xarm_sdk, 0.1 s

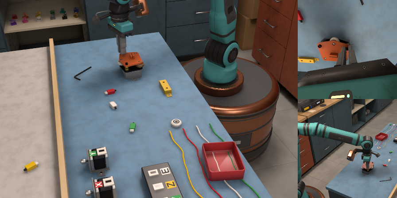R 693 -91 75, 0 0 -100, -33 -94 0, 9. Camera 1588 763 698, -64 -52 -57, -62 78 -2
arm.set_servo_cartesian([692.8, -91.1, 75.2, -179.8, -0.1, -19.2])
arm.set_gripper_position(68)

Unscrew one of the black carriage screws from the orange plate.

arm.set_servo_cartesian([693.4, -91.6, 75.9, -179.8, -0.1, -41.7])
arm.set_gripper_position(184)
